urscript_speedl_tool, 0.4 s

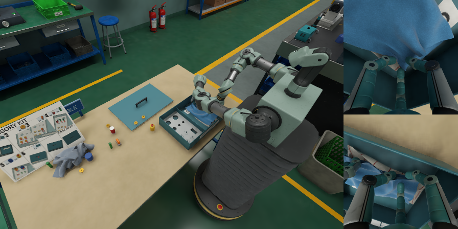R 376 1010 902, -10 99 10, 52 14 -84, 25, tips 0 -20 147, 18 10 146, -17 10 147. L 265 1032 1001, 8 100 4, -91 9 -40, 24, tips 0 21 147, 17 -10 147, -17 -10 146. Base. Camera 1062, 4 77 64, 100 -5 0

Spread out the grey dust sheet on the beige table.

speedl(in_tool([0.008, -0.004, -0.007, 0.00, 0.00, 0.00]), a=5) # right
rq_move(210) # right
set_thumb([0.000, 0.000, 0.000]) # right
set_index([0.000, 0.000, 0.000]) # right
set_middle([0.000, 0.000, 0.000]) # right
speedl(in_tool([0.001, -0.010, -0.005, 0.00, 0.00, 0.00]), a=5) # left
rq_move(212) # left
set_thumb([0.000, 0.000, 0.000]) # left
set_index([0.000, 0.000, 0.000]) # left
set_middle([0.000, 0.000, 0.000]) # left
set_base([0.000, 0.000, 0.000])
